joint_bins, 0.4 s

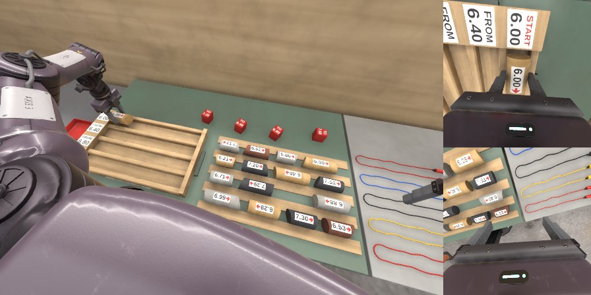R joints -16 126 12 117 -66 27 132, 409 -367 257, 0 0 -100, -1 -100 0, 110. L joints 90 66 -127 38 -64 29 -11, 405 697 69, 0 0 -100, 98 19 0, 47. Torso joints 778. Base. Head 26 57. Camera 118 33 652, 49 24 -84, 43 -90 0

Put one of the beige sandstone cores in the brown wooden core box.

128 128 128 128 128 128 128 255 100 119 150 106 130 131 120 69 128 128 128 128 128 128
